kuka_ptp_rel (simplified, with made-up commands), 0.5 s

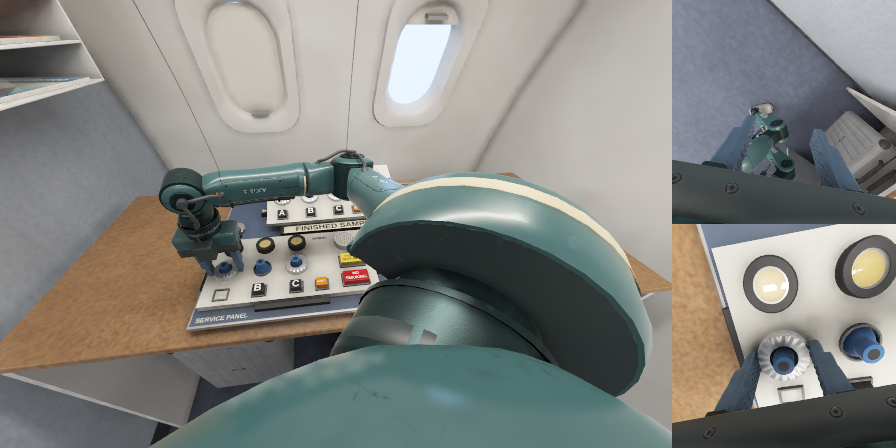R joints 70 44 -72 102 -104 96 101, 461 -193 60, 1 0 -100, -72 -70 0, 53. L joints 89 110 -70 130 -77 105 88, 239 439 196, 0 0 -100, 92 -40 0, 60. Torso joints 361. Base. Head -57 42. Camera 76 -70 476, 41 -62 -67, -83 -55 0

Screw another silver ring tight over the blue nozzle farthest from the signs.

R: PTP_REL {A1 -3.12, A2 -1.14, A3 4.15, A4 -0.31, A5 -2.09, A6 2.70, A7 53.54}
R: GRIP(42.8)
L: PTP_REL {A1 -0.03, A2 -0.01, A3 -0.06, A4 -0.08, A5 -0.04, A6 -0.04, A7 -0.08}
